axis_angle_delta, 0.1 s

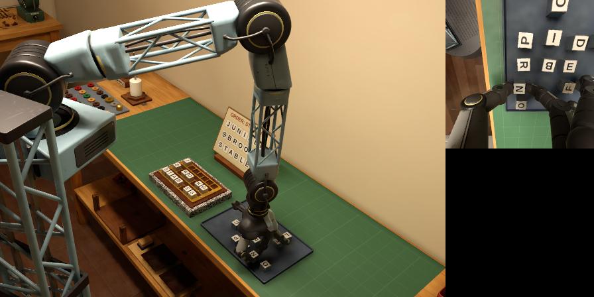R 379 -440 42, 4 -1 -100, 91 -42 4, 21, tips 0 -24 175, 30 118 163, 0 20 178, -30 113 167. Camera -579 -743 1094, 76 34 -56, 44 -90 5

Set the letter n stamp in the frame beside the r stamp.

position: 0.3 0.4 2.3; gripper: 0.6; thumb: 0.0 0.2 -0.1; index: 0.0 -0.6 0.4; middle: 0.0 -0.4 -0.1; ring: 0.0 0.5 -0.4
